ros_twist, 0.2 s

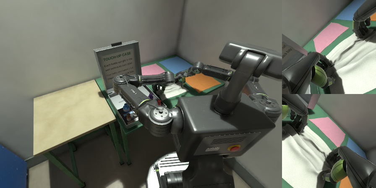R 555 -57 815, 1 1 -100, 83 55 1, 47, tips 15 14 125, 21 76 125, 4 76 125, -12 76 122, -28 78 109. L 483 111 815, 1 0 -100, -95 -30 -1, 37, tips 15 -22 124, 21 -72 125, 4 -76 125, -13 -72 121, -28 -74 110. Base. Camera -275 319 1497, 73 -6 -68, -9 -100 -1

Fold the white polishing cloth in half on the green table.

right_twist: {linear: {x: 0.000, y: 0.000, z: 0.000}, angular: {x: 0.00, y: 0.00, z: 0.00}}
right_gripper: {position: 0.031}
right_thumb: {thumb_x: 0.004, thumb_y: 0.032, thumb_z: -0.005}
right_index: {index_x: 0.000, index_y: -0.014, index_z: 0.000}
right_middle: {middle_x: 0.000, middle_y: -0.008, middle_z: 0.000}
right_ring: {ring_x: 0.000, ring_y: -0.028, ring_z: 0.000}
right_little: {little_x: 0.000, little_y: -0.024, little_z: 0.000}
left_twist: {linear: {x: 0.000, y: 0.000, z: 0.000}, angular: {x: 0.00, y: 0.00, z: 0.00}}
left_gripper: {position: 0.041}
left_thumb: {thumb_x: 0.000, thumb_y: 0.006, thumb_z: 0.001}
left_index: {index_x: 0.005, index_y: -0.004, index_z: 0.003}
left_middle: {middle_x: 0.000, middle_y: 0.006, middle_z: 0.002}
left_ring: {ring_x: 0.000, ring_y: 0.000, ring_z: 0.000}
left_little: {little_x: 0.000, little_y: 0.000, little_z: 0.000}
cmd_vel: {linear: {x: 0.000, y: 0.000}, angular: {z: 0.00}}
